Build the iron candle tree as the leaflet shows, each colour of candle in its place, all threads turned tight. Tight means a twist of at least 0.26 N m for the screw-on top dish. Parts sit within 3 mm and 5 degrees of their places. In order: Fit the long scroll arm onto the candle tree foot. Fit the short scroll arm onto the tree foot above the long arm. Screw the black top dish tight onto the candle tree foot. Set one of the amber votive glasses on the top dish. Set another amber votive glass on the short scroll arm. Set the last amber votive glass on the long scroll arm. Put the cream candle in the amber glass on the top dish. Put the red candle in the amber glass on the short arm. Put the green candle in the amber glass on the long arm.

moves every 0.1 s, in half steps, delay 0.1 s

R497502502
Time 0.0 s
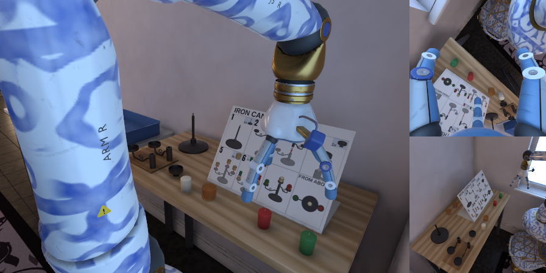C522 R535561348500600500411500546142t500418647i571541647m429541647e470486301

R499498506
R499486506e500484496
R498468504e500466496
R499456503e500456496
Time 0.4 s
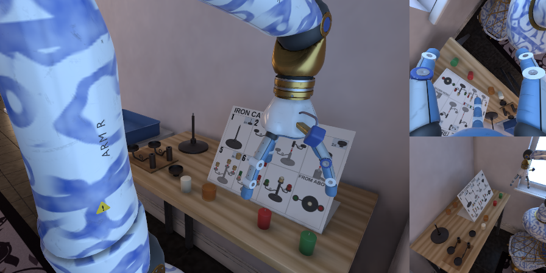C522 R535558348500600500411500546142t500418647i571541647m429541647e470485301

R499450503e500456496
R499454506e500458496
R498458504e500458496
R498460504e500458496
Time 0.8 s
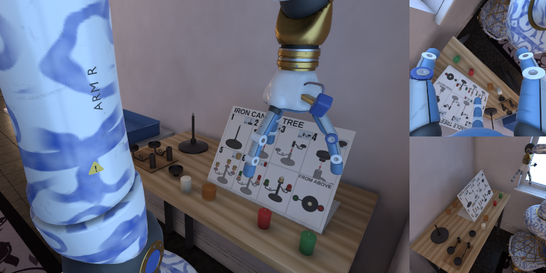C522 R535548348500600500411500546142t500418647i571541647m429541647e470476301

R499462506e500458496
R499464506e500458496
R498474504e501458497
hold
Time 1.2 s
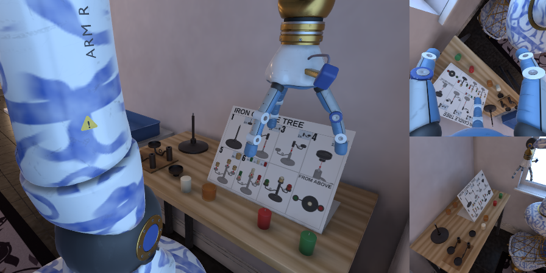C522 R535539348500600500411500546142t500418647i571541647m429541647e470467301

R499500506
hold
hold
hold
hold
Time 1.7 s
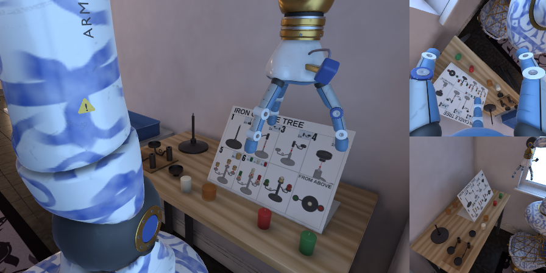C522 R535539348500600500411500546142t500418647i571541647m429541647e470464301

B503504500
B507511500
B512519500
B517526500
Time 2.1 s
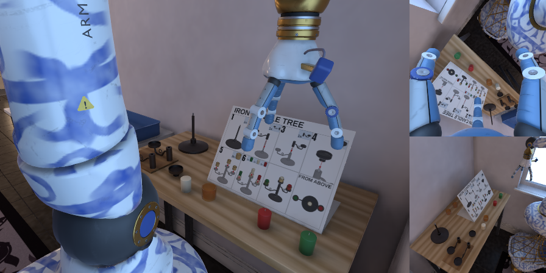C522 R533539351500600500411500546142t500418647i571541647m429541647e469464303

B522533500
B526539499
B531545499
B536553496
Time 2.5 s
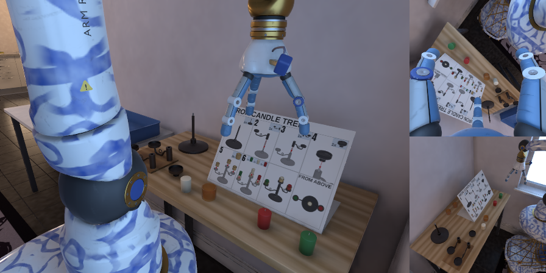C522 R527539369500600499411500546142t500418647i571541647m429541647e461464316

B536555499
R486496483 B537557500
B539558501
B539563503
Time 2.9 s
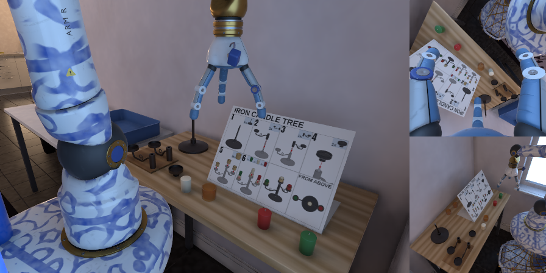C522 R509537390501600500411501546142t500418647i571541647m429541647e446464336

B540560500
B539556499
B537554499
B534551499
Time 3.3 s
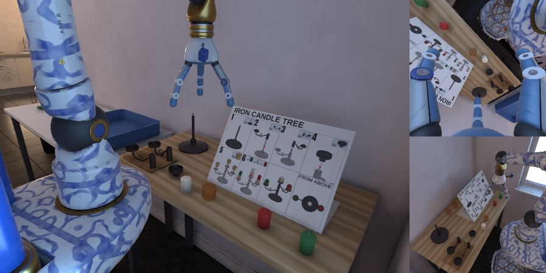C522 R496539417500600500411500546142t500418647i571541647m429541647e433464367

B531546500
B528542500
B524536499
B519529499
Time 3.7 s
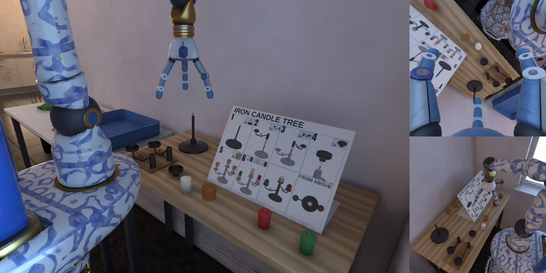C522 R485539437500600500411500546142t500418647i571541647m429541647e421464387

B514521500
B509513500
B504505500
hold
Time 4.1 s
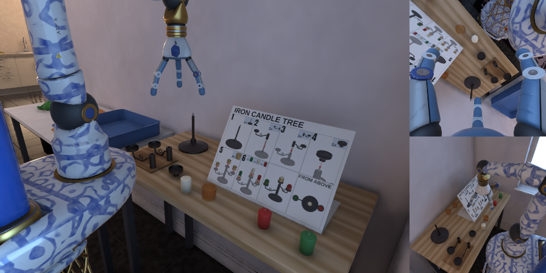C522 R480539446501600500411501546142t500418647i571541647m429541647e416464397

hold
hold
hold
hold
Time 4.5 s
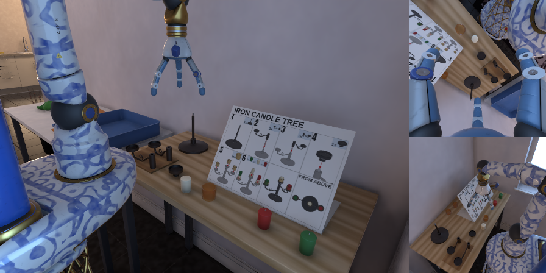C522 R480539445500600500411500546142t500418647i571541647m429541647e415464398

R493518507t500503500i498499500m502499500
R482538516500502500500t500508500i493496500m507496500
R471562528500504500500t500512500i490494500m510494500
R463580538500508500500t500511500i491495500m509495500
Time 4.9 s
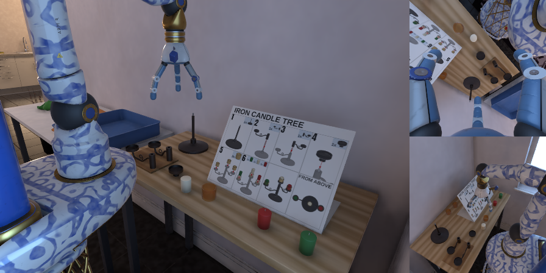C522 R478544448500600500412500547136t500424647i566538647m434538647e416464398

R455594545500510500500t500508500i491495500m509495500
R451600550500512500500t500506500i491495500m509495500
R450604551500514500500t500505500i491495500m509495500
R450606551503516501500t500505500i491495500m509495500
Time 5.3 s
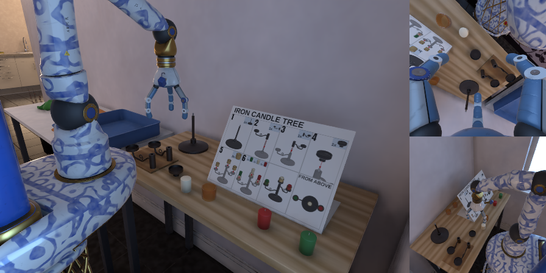C522 R469563457500600499416501554111t500435647i554532647m446532647e418463405

R450606551503516501500t500506500i491495500m509495500
R451604550503514501500t500507500i491494500m509494500
R451604550503514501500t500508500i490494500m509494500
R452600548502512499500t500508500i490494500m510494500
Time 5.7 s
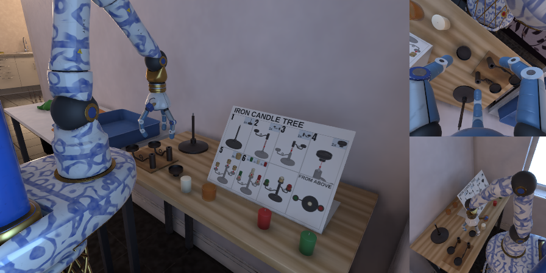C522 R459585468500600499422500562090t500443647i544525647m456525647e423464422

R459584540502510499500t500508500i490494500m510494500
R468566532t500508500i489494500m511494500
R480542520t500510500i495497500m505497500
R487526513t500512500i495497500m505497500
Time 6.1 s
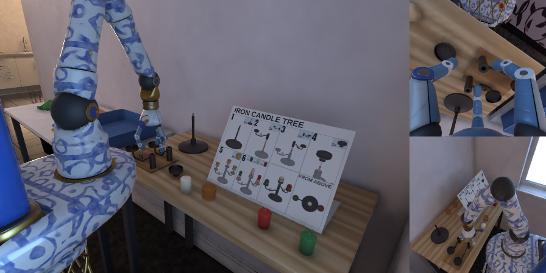C522 R451601476500600499425501567065t500453647i532518647m468518647e426470441

Rt500512500
Rt500504499i492496498m508496498
R500502500t500512496i482490493m518490493
Rt500504499i497498499m503498499
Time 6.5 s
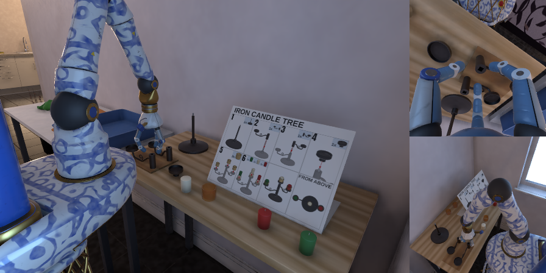C522 R450603477500600500425500567049t500464647i526515646m473515646e427471444

Rt500502501i505503502m495503502
Rt500497502
hold
hold
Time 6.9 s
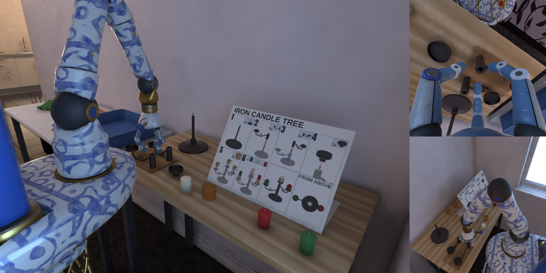C522 R450603477500600500425500567047t500467647i527516647m473516647e427471444

hold
hold
R500504500
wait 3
R494512506t500505500i495497500m505497500
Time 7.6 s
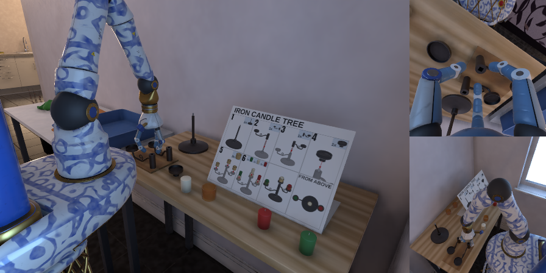C522 R450604477500600500425500567049t500467647i528516647m472516647e427471444

R490520511
R491526508t500505500i495497500m505497500
R495528503t500505500i495497500m505497500
R498530501t500505500i495497500m505497500
